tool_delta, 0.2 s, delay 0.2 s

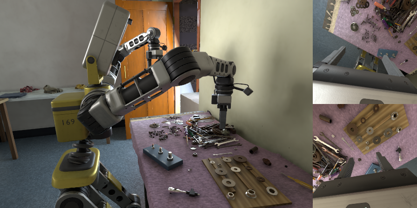R 253 275 725, -1 100 0, -28 0 -96, 66. L -12 99 1111, 0 100 0, 50 0 -87, 110. Base. Camera 472, -1 25 97, 100 4 0

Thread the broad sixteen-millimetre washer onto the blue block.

R556470571501501523500 L500500500501500500500 B500500500
